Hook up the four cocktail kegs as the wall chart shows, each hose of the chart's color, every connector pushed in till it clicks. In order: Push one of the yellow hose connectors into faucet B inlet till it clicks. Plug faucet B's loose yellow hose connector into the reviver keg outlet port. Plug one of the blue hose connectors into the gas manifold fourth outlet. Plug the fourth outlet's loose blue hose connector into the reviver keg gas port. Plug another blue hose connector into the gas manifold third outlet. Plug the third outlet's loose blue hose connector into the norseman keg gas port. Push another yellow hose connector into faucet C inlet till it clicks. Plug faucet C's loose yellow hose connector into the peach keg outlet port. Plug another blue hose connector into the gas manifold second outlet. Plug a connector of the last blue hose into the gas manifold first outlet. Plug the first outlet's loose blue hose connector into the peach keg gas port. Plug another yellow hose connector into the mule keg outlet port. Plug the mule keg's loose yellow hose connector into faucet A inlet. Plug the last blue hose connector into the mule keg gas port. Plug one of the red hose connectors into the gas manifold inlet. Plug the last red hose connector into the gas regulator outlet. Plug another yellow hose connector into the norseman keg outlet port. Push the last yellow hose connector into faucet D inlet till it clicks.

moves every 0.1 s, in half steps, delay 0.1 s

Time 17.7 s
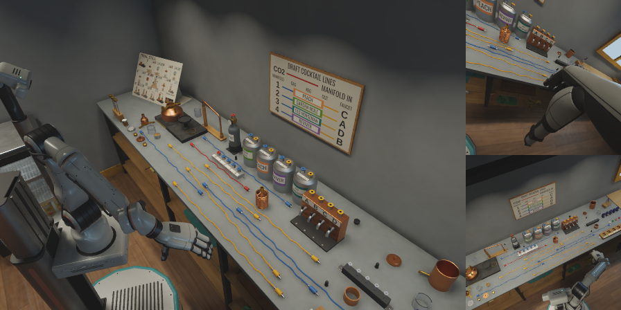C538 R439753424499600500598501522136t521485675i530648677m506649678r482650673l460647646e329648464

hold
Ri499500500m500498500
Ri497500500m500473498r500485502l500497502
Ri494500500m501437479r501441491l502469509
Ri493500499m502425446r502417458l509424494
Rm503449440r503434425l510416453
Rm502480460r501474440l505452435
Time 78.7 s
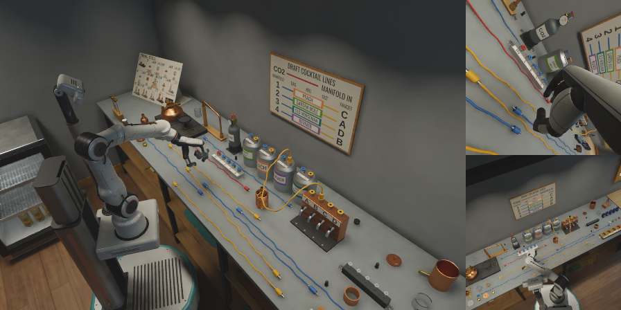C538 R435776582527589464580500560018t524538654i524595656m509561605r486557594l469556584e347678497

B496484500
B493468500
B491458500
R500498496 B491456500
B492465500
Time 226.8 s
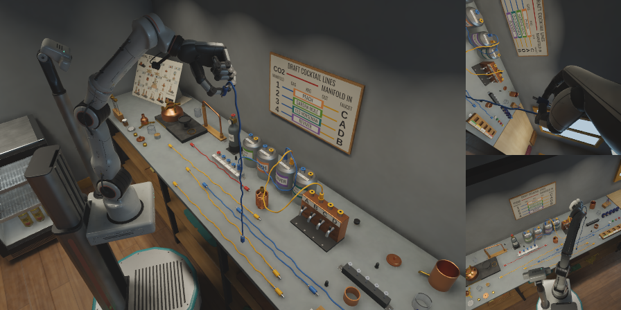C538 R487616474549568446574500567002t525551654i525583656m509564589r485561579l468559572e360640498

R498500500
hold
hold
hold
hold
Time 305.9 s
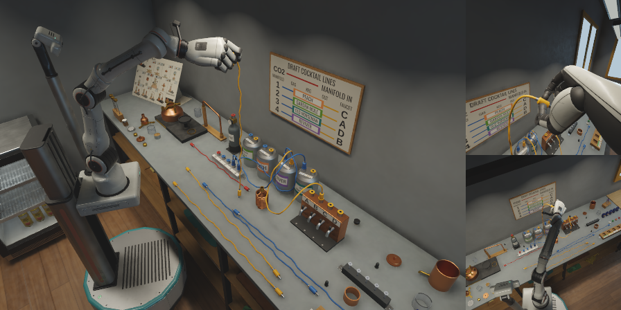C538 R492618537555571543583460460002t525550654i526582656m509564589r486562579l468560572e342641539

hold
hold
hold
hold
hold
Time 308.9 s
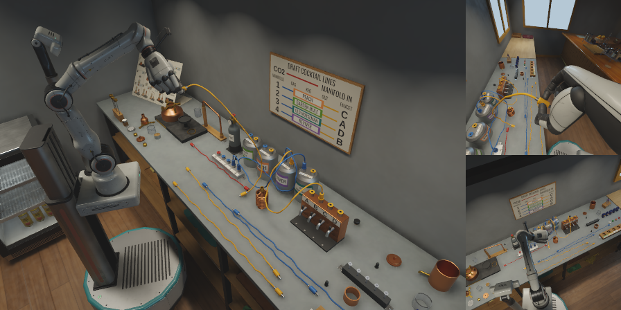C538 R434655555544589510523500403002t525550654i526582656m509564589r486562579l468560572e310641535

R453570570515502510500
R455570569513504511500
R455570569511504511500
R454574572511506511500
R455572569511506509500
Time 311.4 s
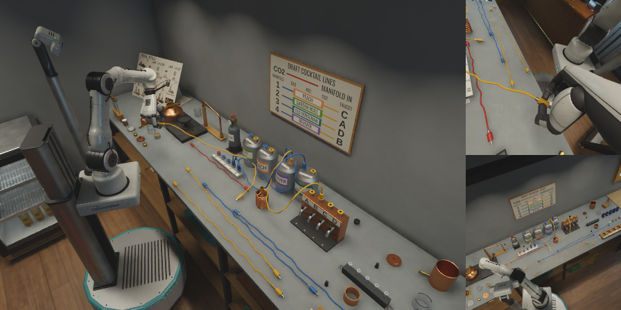C538 R373754650522597509477514404002t525550654i526582656m509564589r486562579l468560572e337650584

R459574563501506510500
R460570559501506510500
R462570557501504510500
R466570554501504508500
R467568550501504508500
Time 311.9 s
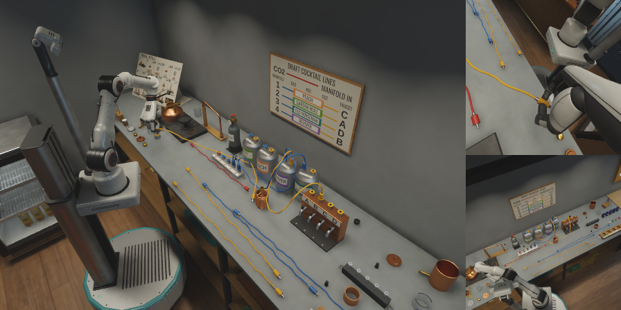C538 R363774666516599505471510405002t525550654i526582656m509564589r486562579l468560572e339664603

R471566544501504508500
R476564537499504508500
R481562532499504508500
R483564528497504508500
R487562524497502508500
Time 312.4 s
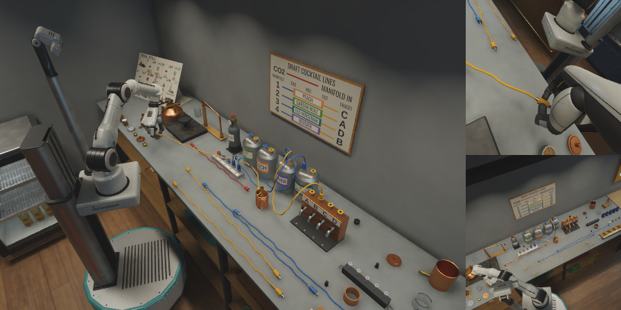C538 R357792675510600501465504406002t525550654i526582656m509564589r486562579l468560572e340681617

R486560520499500506500
R486554516499502506500
R485548512
R485544510
R489536505
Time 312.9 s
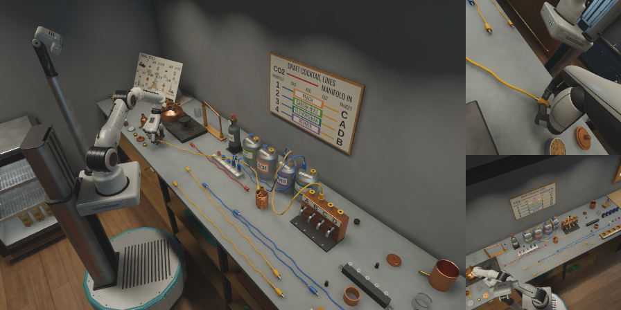C538 R353806680506600498464500407002t525550654i526582656m509564589r486562579l468560572e340694624

R492528501
R498514500
R500502498t502520491i505479486m500500499
Rt501515493i504482489m500501498r500500499
Rt501511496i503486492m500501497r500501498l500501499
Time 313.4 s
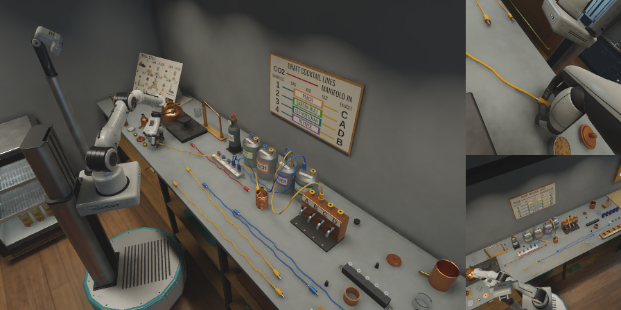C538 R352810680506600498464501407002t525550654i526582656m509564588r486562579l468560572e340696625

Rt500508497i501489493m500501499
Rr499500500l501500500
Ri502489494m500499502
hold
hold
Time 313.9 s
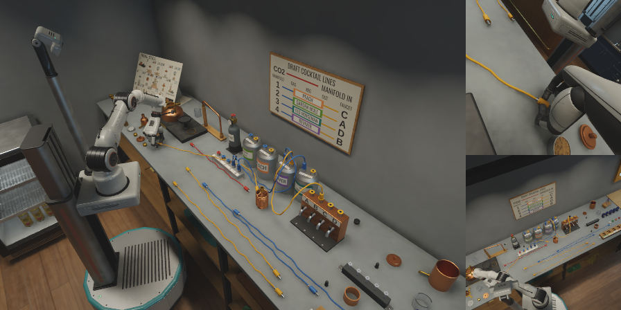C538 R352810680505600499464501407003t525549654i526582656m509564588r485562578l468560571e340696624

hold
hold
hold
hold
hold
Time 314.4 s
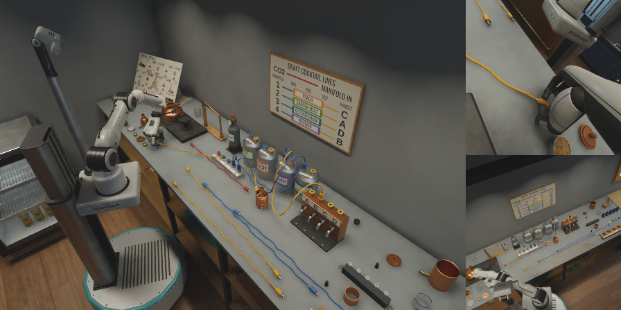C538 R352810680505600499464501407003t525549654i526582656m509564588r485562578l468560571e340696624

hold
hold
hold
hold
hold
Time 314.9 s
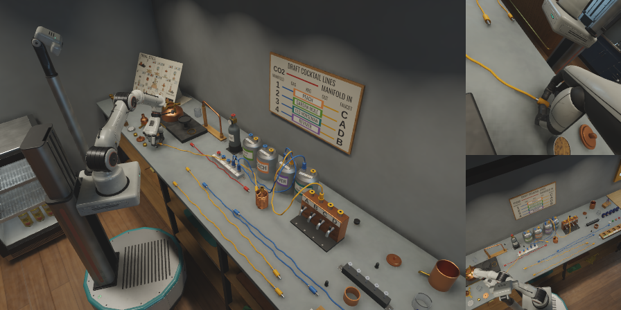C538 R352810680505600499464501407003t525549654i526582656m509564588r485562578l468560571e340696624

R517468476500488500500
R537436452500474500500
R546420443500470500500t502512495i502487492r500500501l501499501
R544422443498472500500t502515494i502485491
R546422445496470500500t502517493i503483490
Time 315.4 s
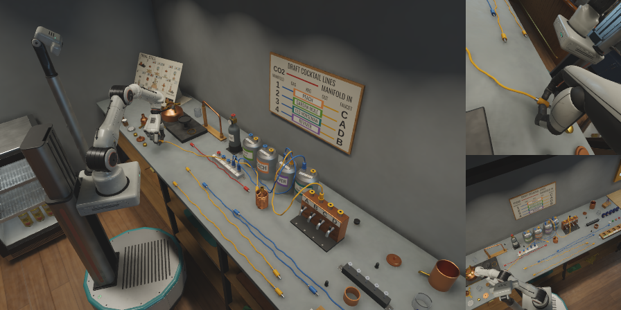C538 R361796670505600501484502401002t525549654i526582656m509564589r485561579l469559572e341678615

R548420444496470500500t502519491i504481488
R550420444496470500500t503521490i505479487
R550420446494470501500t502522489i504478485
R551420450492470501500
R553418452492468501500t503522490i505478486
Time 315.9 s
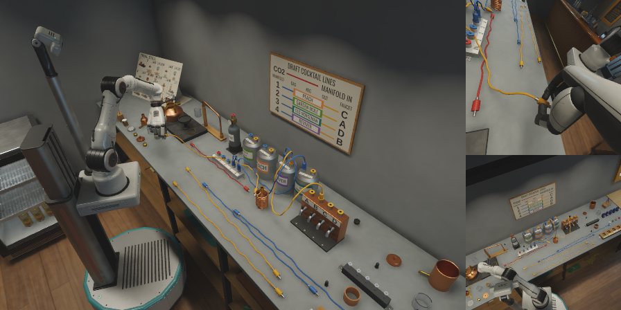C538 R375774656502600500513500401002t525550654i527582656m509564589r485562580l469559572e341661599

R553416452492468503500
R553416452492468503500
R555414452492466503500
R555416452492468503500
R557414451492468503500
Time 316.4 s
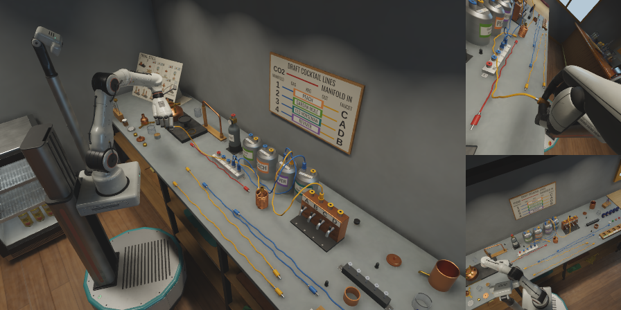C538 R389752643498600496543497410002t525550654i526582656m509564589r485562580l469559572e340650582

R557416453492470503500
R557416451492470501500
R557418451494472499500
R561418449494474497500
R561422451493476495500
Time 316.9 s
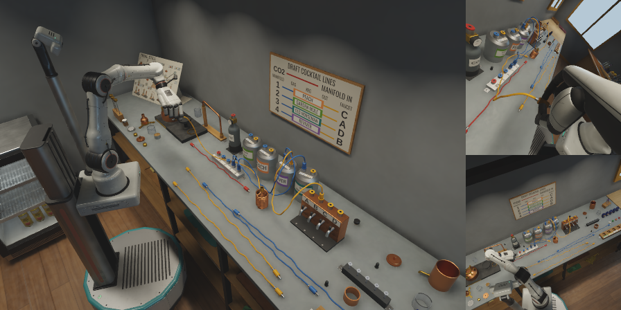C538 R405730630498599490566494425002t525550654i526582656m509564589r485562580l469559572e337644567

R561424451495476492500
R561424449495478492500
R562424447495478491500
R564426446497480490500
R564430446497482488500
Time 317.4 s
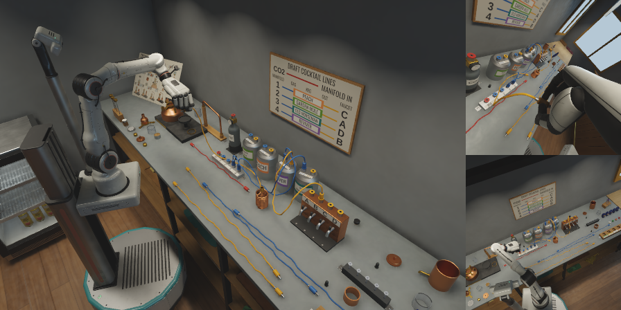C538 R423710617505599487580488441002t525550654i526582656m509564589r485562580l469559572e333641554

R564428446498482486500
R564430446498482486500
R562432447498484486500
R564432446498484486500
R562430445498484484500
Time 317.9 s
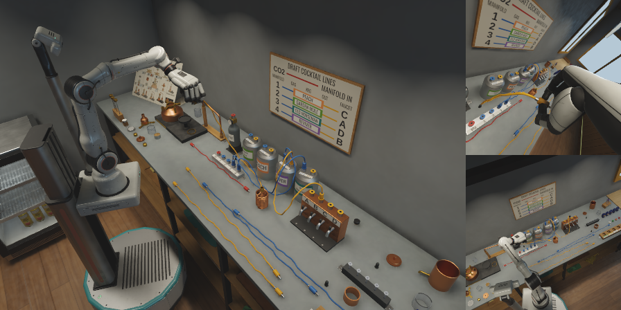C538 R442692603517598487587479455002t525550654i526582656m509564589r485562580l469559572e328640546

R560430445498486484500
R556432447498488486500
R556434445498488484500
R556432443498488484500
R554434444498488484500
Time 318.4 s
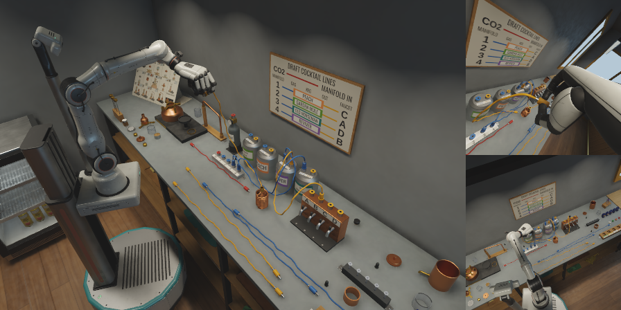C538 R458674589530595488589468467002t525550654i526582656m509564589r485562580l469559572e325640543

R554436446498490484500
R552438446498492484500
R552436446500492484500
R548436446500492484500
R546438445498492484500
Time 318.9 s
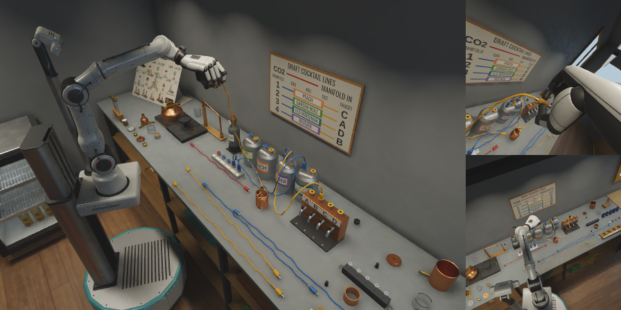C538 R474657575542590491587457475002t525550654i526582656m509564589r485562580l469559572e325640543

R546438445498492484500
R547440448498494484500
R545438449498494484500
R541438451500494484500
R537436454500496484500
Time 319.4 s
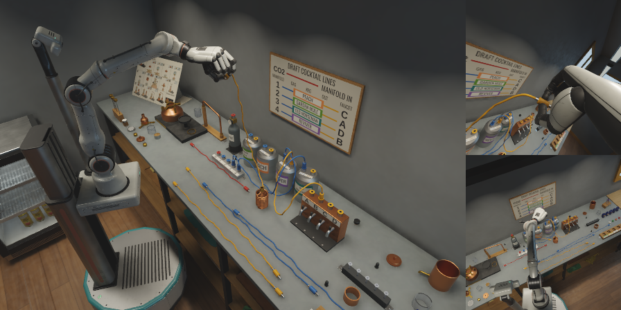C538 R487641561552585492583447482002t525550654i526582656m509564589r485562580l469559572e330640544

R535436456498496482500
R532436460498496482500
R528436465498496482500
R522434467498496482500
R519436470498496484500
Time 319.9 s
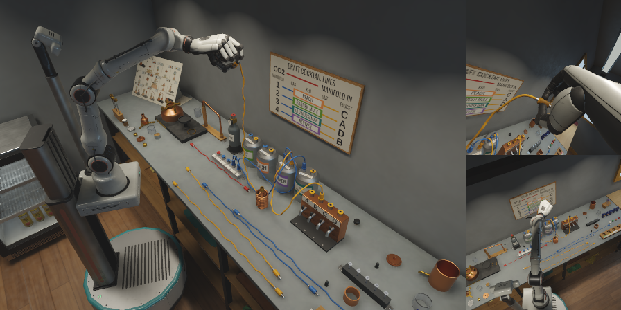C538 R496623551564576493575436486002t525550654i526582656m509564589r485562580l469559572e336640544

R515436474498496484500
R511438477498498482500
R508434479498498482500
R506436481498498482500
R506436481498498482500
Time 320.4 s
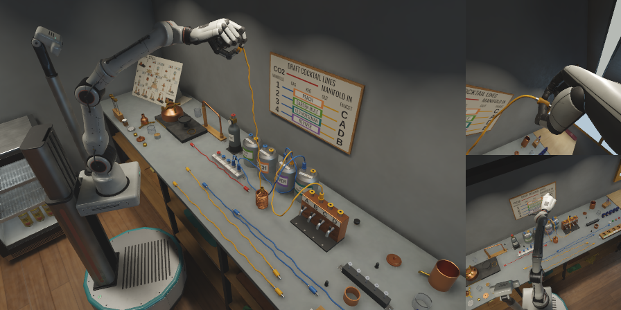C538 R501606545574567494566425490002t525550654i526582656m509564589r485562580l469559572e342641544

R506436481498498482500
R506436483498498484500
R506440483498498484500
R503462488
hold
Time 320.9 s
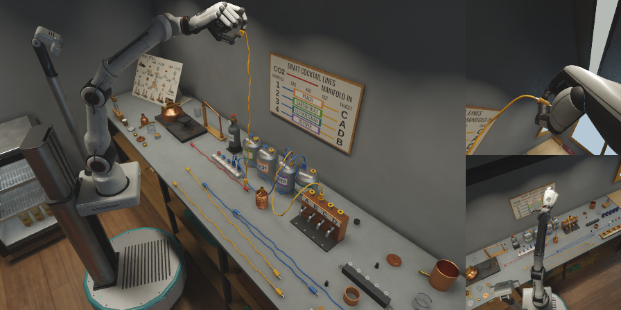C538 R503590541582557494556418492002t525550654i526582656m509564589r485562580l469559572e348642543

hold
R498498500500500498500
hold
hold
hold
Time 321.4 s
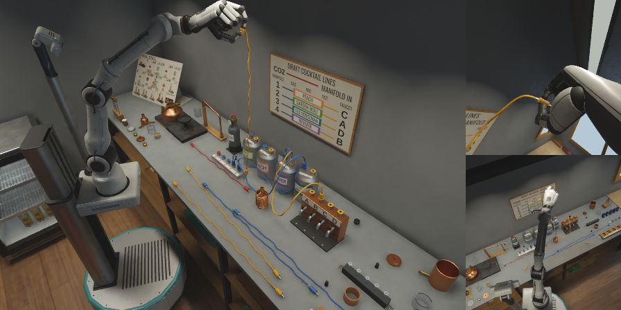C538 R504590541582556494556417493002t525550654i526582656m509564589r485562580l469559572e348642543

hold
hold
hold
hold
hold
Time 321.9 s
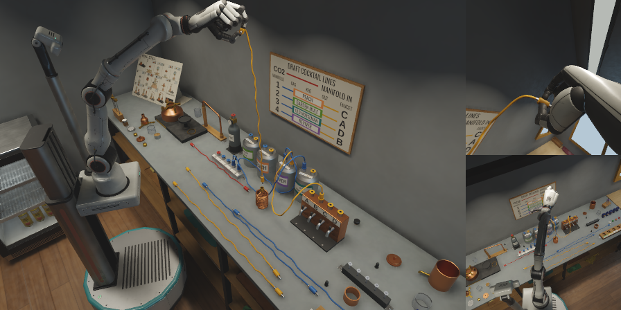C538 R504590541582556494556417493002t525550654i526582656m509564589r485562580l469559572e348642543

hold
hold
hold
hold
hold
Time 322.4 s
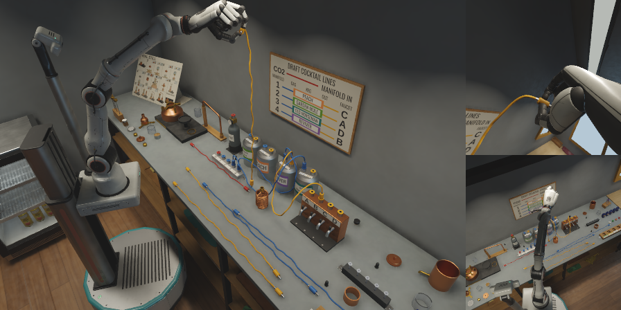C538 R504590541582556494556417493002t525550654i526582656m509564589r485562580l469559572e348642543

hold
hold
hold
hold
hold
